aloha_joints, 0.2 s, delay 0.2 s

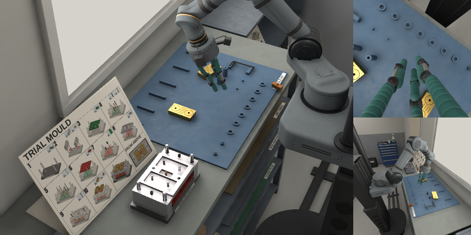R joints 44 -62 36 100 -23 79 -79, 431 -29 93, -37 -13 -92, -91 27 32, 25. Torso joints 782. Base. Camera -127 1411 1331, 34 -66 -67, -89 -45 -1
[0.763, -1.077, 0.633, 1.746, -0.403, 1.373, -1.387, 0.19, 0.782, 0.000, 0.000, 0.000]

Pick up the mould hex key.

[0.778, -0.863, 0.731, 1.658, -0.577, 1.487, -1.636, 0.19, 0.782, 0.000, 0.000, 0.000]
